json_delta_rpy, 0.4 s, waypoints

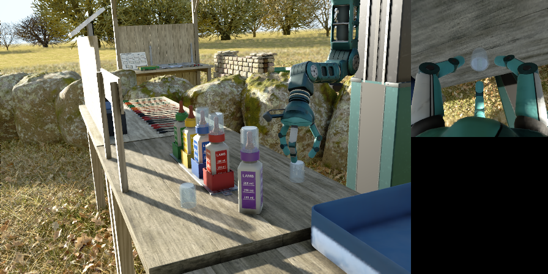R 357 152 885, 0 0 -100, -73 -68 0, 66, tips 0 -41 152, 36 21 152, -36 21 153. Base. Camera 1002 1095 1250, -34 -90 -26, -93 36 -5

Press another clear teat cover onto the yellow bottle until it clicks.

{"arm": {"position": {"x": -0.5, "y": -0.2, "z": -12.7}, "rotation": {"roll": 0.0, "pitch": 0.0, "yaw": 0.1}, "grip": 0.38, "thumb": {"thumb_x": 0.0, "thumb_y": 5.0, "thumb_z": 0.0}, "index": {"index_x": -4.0, "index_y": -2.0, "index_z": 0.0}, "middle": {"middle_x": 5.0, "middle_y": -3.0, "middle_z": 0.0}}, "base": {"forward": -0.2, "left": 0.0, "turn_left": 0.0}}
